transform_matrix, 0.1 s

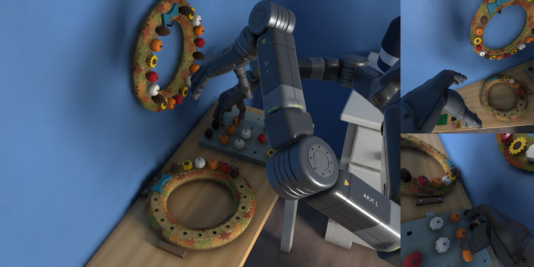R 551 -372 85, 0 0 -100, 90 43 0, 43, tips 15 18 124, 23 76 126, 6 76 125, -10 41 66, -22 39 59. L 500 -13 481, 0 0 -100, -100 0 0, 96, tips 15 12 123, 21 -106 124, 4 -106 125, -13 -107 122, -28 -104 102. Base. Camera 315 853 1139, 21 -72 -66, -97 -23 -5
right matrix: -0.432 0.902 -0.001 0.551 0.902 0.432 0.001 -0.372 0.002 -0.001 -1.000 0.085; gripper: 0.043; thumb: 0.015 0.018 0.124; index: 0.023 0.076 0.126; middle: 0.006 0.076 0.125; ring: -0.010 0.041 0.066; little: -0.022 0.039 0.059
left matrix: 0.001 -1.000 -0.002 0.500 -1.000 -0.001 0.002 -0.013 -0.002 0.002 -1.000 0.481; gripper: 0.096; thumb: 0.015 0.012 0.123; index: 0.021 -0.106 0.124; middle: 0.004 -0.106 0.125; ring: -0.013 -0.107 0.122; little: -0.028 -0.104 0.102
base: 0.000 0.000 0.000

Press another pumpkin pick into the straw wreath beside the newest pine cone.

right matrix: -0.426 0.905 -0.002 0.554 0.905 0.426 0.002 -0.381 0.002 -0.001 -1.000 0.075; middle: 0.007 0.076 0.125; little: -0.021 0.039 0.059
